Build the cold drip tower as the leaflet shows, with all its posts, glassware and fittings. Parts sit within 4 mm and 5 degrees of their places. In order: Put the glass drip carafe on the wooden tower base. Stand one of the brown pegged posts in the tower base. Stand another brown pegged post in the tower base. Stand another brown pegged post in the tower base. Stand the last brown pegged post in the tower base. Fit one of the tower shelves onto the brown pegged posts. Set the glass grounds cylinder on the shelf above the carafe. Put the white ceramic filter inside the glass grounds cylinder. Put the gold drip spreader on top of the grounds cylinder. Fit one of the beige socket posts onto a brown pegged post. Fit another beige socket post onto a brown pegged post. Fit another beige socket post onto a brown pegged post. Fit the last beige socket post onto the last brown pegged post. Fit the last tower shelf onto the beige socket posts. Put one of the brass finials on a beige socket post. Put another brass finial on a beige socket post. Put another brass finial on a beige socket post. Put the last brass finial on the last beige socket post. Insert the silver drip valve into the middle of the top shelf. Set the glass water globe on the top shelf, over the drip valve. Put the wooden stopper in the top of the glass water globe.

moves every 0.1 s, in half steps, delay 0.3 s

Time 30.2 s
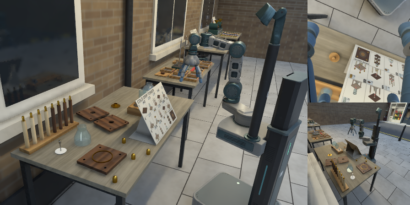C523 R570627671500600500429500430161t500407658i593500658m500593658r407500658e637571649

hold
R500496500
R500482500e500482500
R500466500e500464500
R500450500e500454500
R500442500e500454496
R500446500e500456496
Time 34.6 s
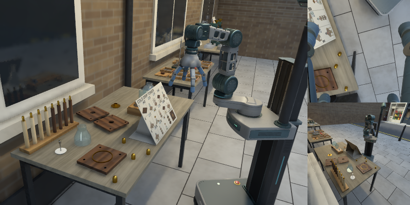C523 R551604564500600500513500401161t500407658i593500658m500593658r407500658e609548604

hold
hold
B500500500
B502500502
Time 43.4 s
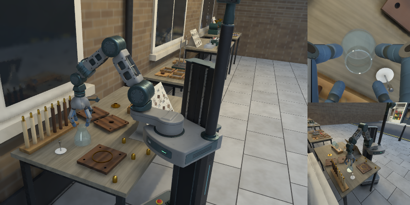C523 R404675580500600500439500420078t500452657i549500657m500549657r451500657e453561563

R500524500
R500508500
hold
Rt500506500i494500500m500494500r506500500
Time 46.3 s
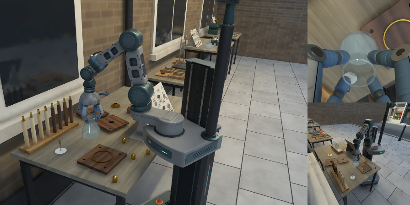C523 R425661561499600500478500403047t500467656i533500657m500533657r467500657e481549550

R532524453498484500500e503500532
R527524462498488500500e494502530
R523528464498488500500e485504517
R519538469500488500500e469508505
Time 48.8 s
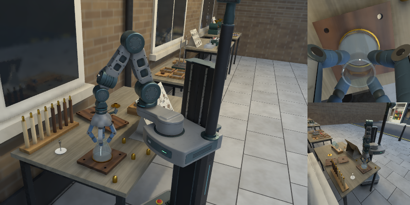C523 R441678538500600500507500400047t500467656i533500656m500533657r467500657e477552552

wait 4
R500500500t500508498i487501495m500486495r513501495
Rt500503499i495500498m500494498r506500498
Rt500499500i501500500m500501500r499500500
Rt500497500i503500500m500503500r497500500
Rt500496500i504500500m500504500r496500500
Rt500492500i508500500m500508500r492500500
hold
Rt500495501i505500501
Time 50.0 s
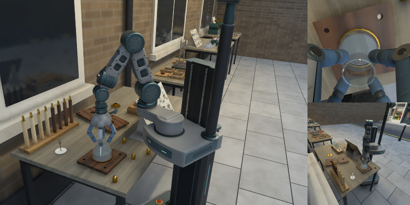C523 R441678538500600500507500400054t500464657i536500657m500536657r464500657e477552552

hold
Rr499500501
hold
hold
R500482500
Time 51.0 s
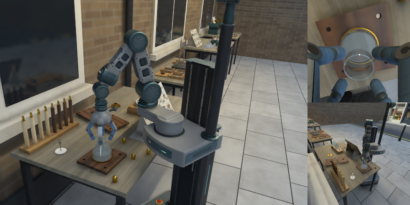C523 R440670538499600500504500400058t500462658i538500658m500539658r462500658e484550556

R424430542500536498500t500503499i496500499m500495499r504500499
R414442549500540498500t500508498i490500497m500489497r511500497
R409456551500540500500t500509497i487500495m500486495r514500495
R409464551500540500500t500497501i503500501m500503501r497500501
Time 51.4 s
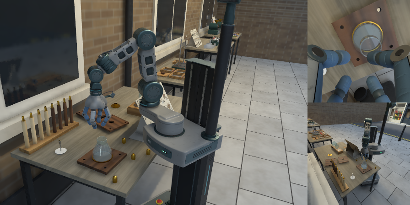C523 R430652544500600500483500401040t500471656i528500656m500529656r472500656e489549561

R409470551500540500500t500495502i507500503m500507503r492500503
R407474552502540500500t500495503
R407478552502540502500
R407484552502540502500
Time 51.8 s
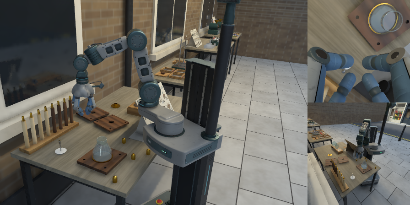C523 R411644554500600499455500411036t500472656i526500656m500526656r475500656e478552560

R407492556501538506500
R407502556503538510500
R409508561503538516500
R412514565504536518500
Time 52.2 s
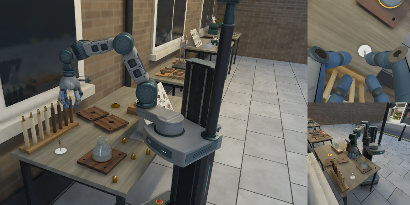C523 R392640566499600500432500427040t500471658i529500657m500529657r471500657e462557561

R418518573504532520500
R423522578502530520500
R427524582502528518500e461550535
R433524579501526516500
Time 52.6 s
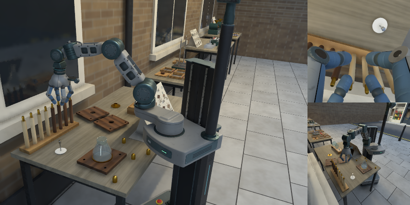C523 R373642579489599503416493447040t500471658i529500657m500529657r471500657e450565565

R447520562501518512500
R464512541499510508500
R480506518500504504500
hold
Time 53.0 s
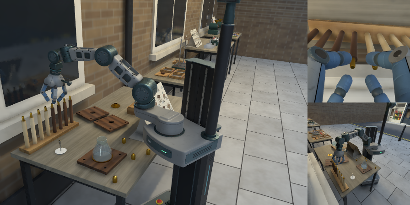C523 R360647595481598506409484463040t500471658i529500657m500529657r471500657e442576571

hold
hold
hold
R500512500
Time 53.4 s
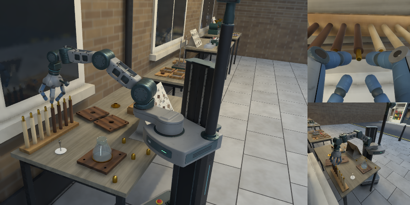C523 R357648598479598506408483464040t500471658i529500657m500529657r471500657e440579573

R500528500
R500550498
R500568498
R500576500
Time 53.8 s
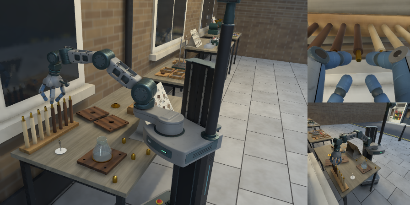C523 R357650598479598506408483464040t500471658i529500657m500529657r471500657e440580573

R500574500
R500558500
R500538500
R500518500
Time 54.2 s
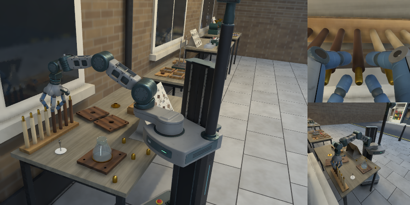C523 R357665598479598506408483464040t500471658i529500657m500529657r471500657e438584573

hold
hold
Rt500507499i495500500m500495500r505500500
Rt500513499i489500500m500489500r511500500
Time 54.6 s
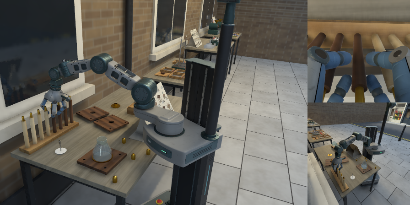C523 R357671598479598506408483464040t500471658i529500657m500529657r471500657e437585574

Rt500512500i489500500m500489500r511500500
Ri489500500m500489500r511500500
Rt500499500i496500500m500501500r505500500
Rt500503499i498500499m500496498r503500499
Rt500507496i492500495m500490494r508500495
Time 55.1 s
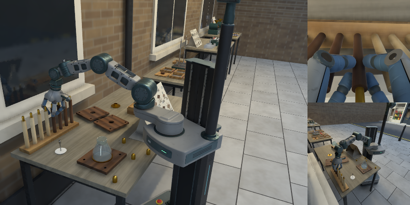C523 R357671598479598506408483464020t500482658i520500657m500521658r480500657e437585574

Rt500511495i486500492m500484492r514500492
Ri485500492m500484492r515500492
Ri486500493
hold
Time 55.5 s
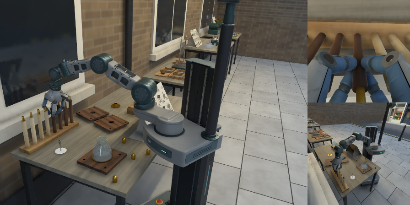C523 R357671598479598506408483464018t500483657i518500657m500520657r482500657e437585574

hold
R500484500
R502464498
R507442493
R513428483
R529426464e538446483
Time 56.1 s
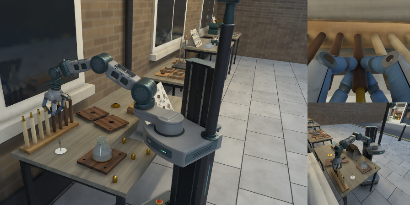C523 R357667598479598506408483464017t500483657i518500657m500519657r482500657e437584573

R547432446e552434476
R560448431e561432471
R565464423
R569482419500498498500
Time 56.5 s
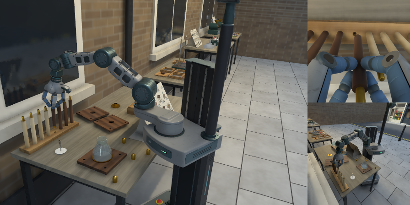C523 R363653591479597507408482464017t500483657i518500657m500519657r482500657e445572570

R571494420
R573504420
R571510420
R571512422
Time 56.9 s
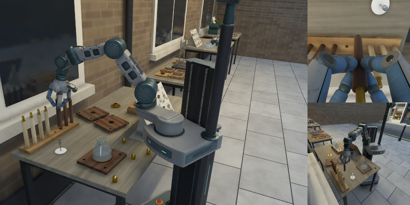C523 R377648574478597507409482463017t500483657i518500657m500519657r482500657e459560563

R571514422500498498500
R573514422
R573516422e543484486
R573516424498498498500
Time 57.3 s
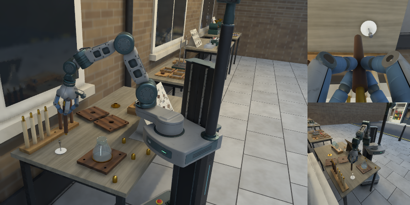C523 R392651558478597507409482463017t500483657i518500657m500519657r482500657e470554557

R572516426
R568516425
R564514431
R550512450
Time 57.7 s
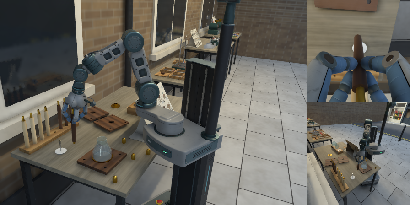C523 R407654542478597506409482462017t500483657i518500657m500519657r482500657e479550553

R535508467
R515504483
hold
R500500500
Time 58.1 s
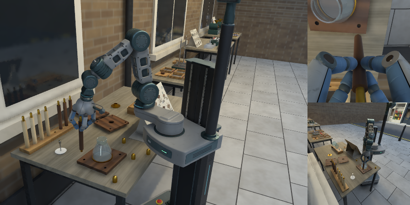C523 R418657531479597507409483462017t500483657i518500657m500519657r482500657e483549551

hold
hold
R502506500
R504516498
R504530498
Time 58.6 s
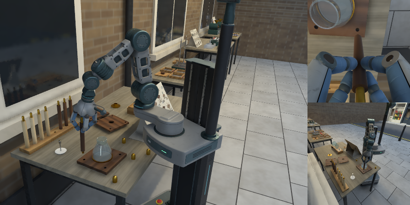C523 R419657530479598506409483462017t500483657i518500657m500519657r482500657e483549550

R504536498
R504532500
R502522500
R500512500
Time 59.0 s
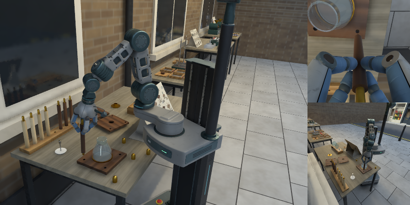C523 R419662530479598506409483462017t500483657i518500657m500519657r482500657e480550548

R500504500
hold
hold
R500500500
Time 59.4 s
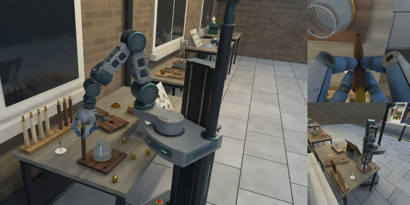C523 R420666530479598506409483462017t500483657i518500657m500519657r482500657e478550547

R500504500
R500506500
R502508500
R500510500
R500512500
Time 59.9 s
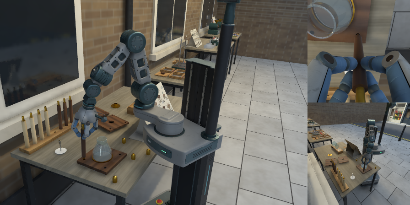C523 R420667530479598506409483462017t500483657i518500657m500519657r482500657e478550547

R500512500
R502510500
R500510500r515500492
R500512500m501486494
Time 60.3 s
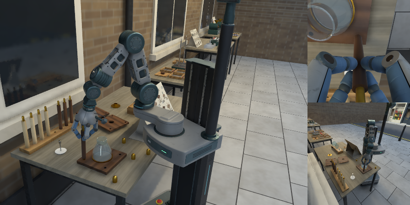C523 R420669530479598506409483462017t500483657i518500657m500519657r482500657e476551546

R500510500
hold
R500500500
hold
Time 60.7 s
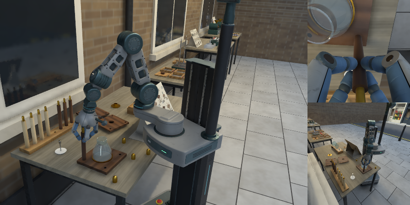C523 R420671530479598506409483462017t500484657i518500657m500519657r482500657e474552545

R500500500
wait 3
Rt500504498i493500496m500493497r507500496
Rt500501500i499500500m500501500r500500499
Rt500498500i502500500m500502500r498500500
Rt500496500i504500500m500504500r496500500
Rt500492500i507500500m500506500r494500500
Rm500505500
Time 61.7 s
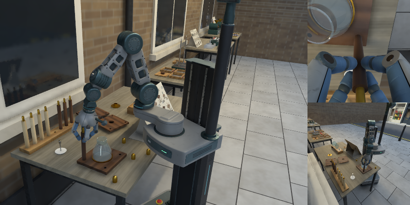C523 R420671530479598506409483462020t500482657i519500657m500521658r480500657e474552545

Ri503500500m500502500
hold
Rm500499500
hold
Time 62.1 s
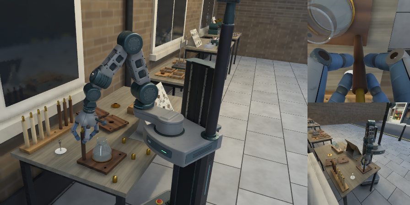C523 R420671530479598506409483462033t500474657i525500657m500526658r474500657e474552545

hold
R500484500t500496500i504500500m500504500r496500500
R500464500
R500436500
R500414500
R498402500
R494402505
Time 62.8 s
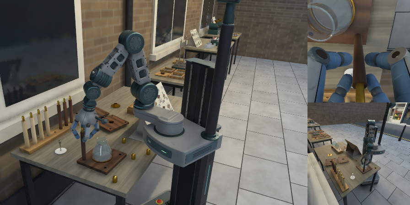C523 R420666530479598506409483462039t500471657i528500657m500529658r471500657e480550548

R478412522500500498500
R460424541500500496500
R441442557500500496500
R428460566500500496500
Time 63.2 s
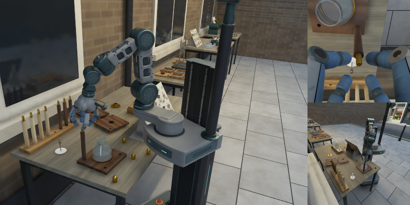C523 R419646530479598506409482462040t500470657i529500657m500530658r471500657e490548554

R422478572
R420492574500500498500
R420502574
R418506573502500500500
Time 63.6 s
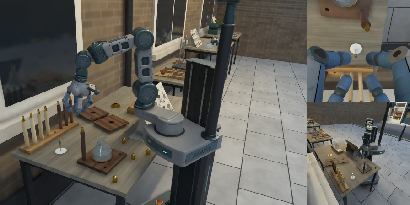C523 R406635542482598505409485462040t500470657i529500657m500530658r471500657e483549554

R419510576502500500500e428530520
R423514576
R431516583
R435518585502500502500
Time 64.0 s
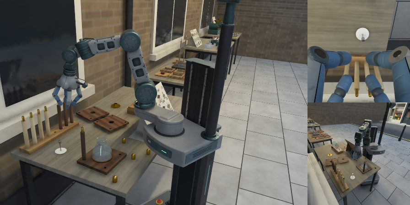C523 R389635558483598505409487461040t500470657i529500657m500530658r471500657e468554557

R444522590
R452526594
R460526597
R464528597504500504500
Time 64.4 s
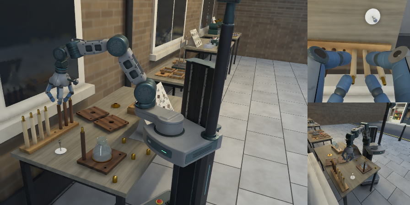C523 R375638575484599506409487461040t500470657i529500657m500530658r471500657e455562563

R468528594
R471526588
R476520568
R484514545
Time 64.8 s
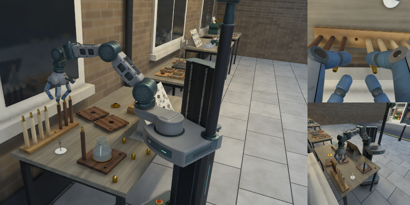C523 R367644596483598507409487461040t500470657i529500657m500530658r471500657e446572572

R492504519502500504500
R498500506
hold
R500500500
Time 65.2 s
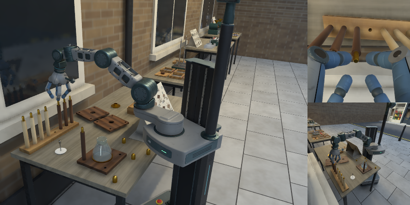C523 R363648608483598507409487461040t500470657i529500657m500530658r471500657e442579577

hold
R500506500
R500518500
R500540500
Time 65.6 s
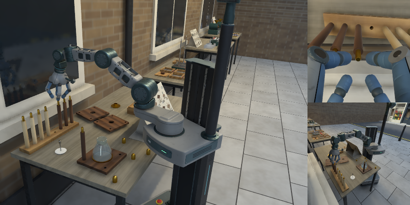C523 R363648609481598507409486461040t500470657i529500657m500530658r471500657e442579577

R500560502e495518510
R500574500e493522509
R500576500e491524509
R500568498500500500500
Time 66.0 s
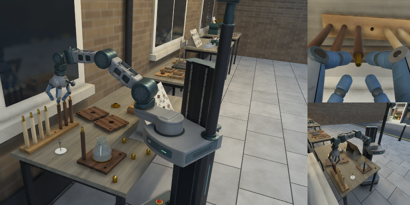C523 R363656609481598507409486461040t500470657i529500657m500530658r471500657e441581578

R502550500
R502528500
hold
hold
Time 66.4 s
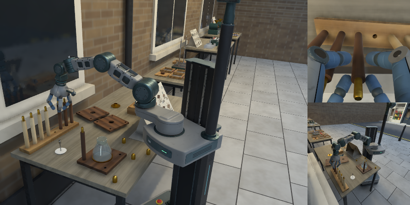C523 R363669609482598507409486461040t500470657i529500657m500530658r471500657e440586580

hold
R500500500t500512500i489500500m500487500r511500500
hold
Rt500512500i488500500m500487500r512500500
Ri495500500m500494499r505500500
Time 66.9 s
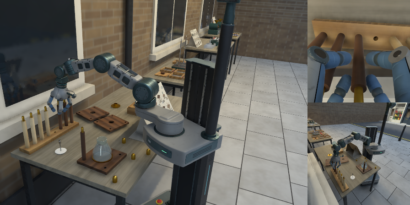C523 R363671609481598507409486461040t500471657i529500657m500529658r471500657e439586580

Rt500502499i499500499m500497498r501500499
Rt500505497i493500496m500491495r507500496
Rt500509495i488500493m500485492r512500493
Rt500511494i485500492m500482491r515500492
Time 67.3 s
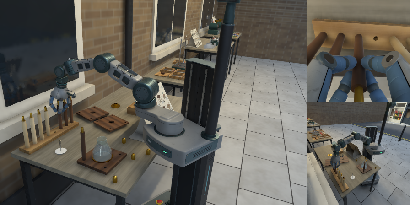C523 R363671609481598507409486461019t500482659i519500658m500519659r480500658e439586580

hold
Ri486500493r514500493
hold
hold
R500482500
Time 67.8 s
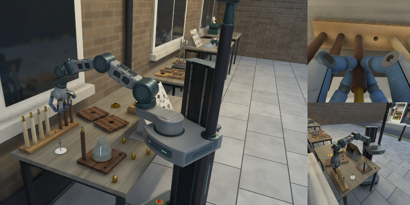C523 R363671609481598507409486461017t500482657i518500657m500518658r482500657e439586580

R502460500
R511434493500492500500
R525420484500484500500
R547418472500476500500
R566426459500472500500
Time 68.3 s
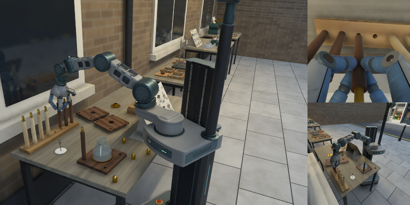C523 R363663608481598507410486459017t500482657i518500657m500518658r482500657e441582579

R581442449500468498500
R587460439498466498500e587436487
R592482433498466498500
R594498434498468498500
